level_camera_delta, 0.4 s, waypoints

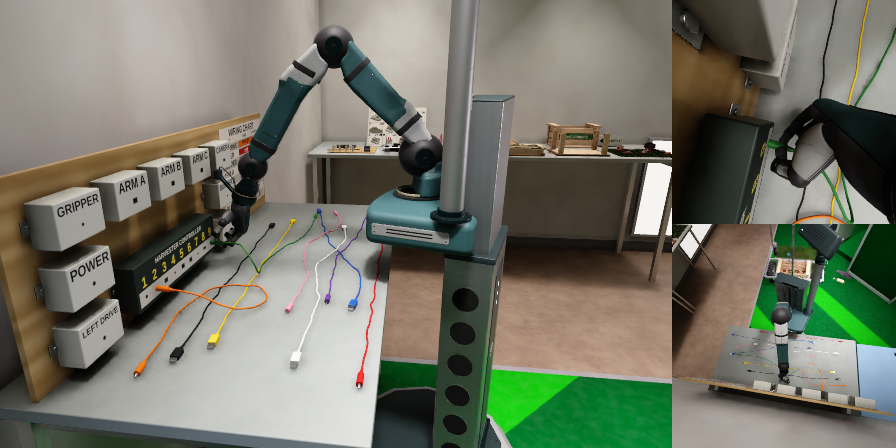R -325 429 1153, -61 63 -48, 26 73 64, 1, tips 17 34 107, 19 54 110, 6 45 63. Base. Camera 491, 0 31 95, 100 1 0

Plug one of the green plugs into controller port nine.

R501498502500500501505t500495500i499504500m500500500 B499500500
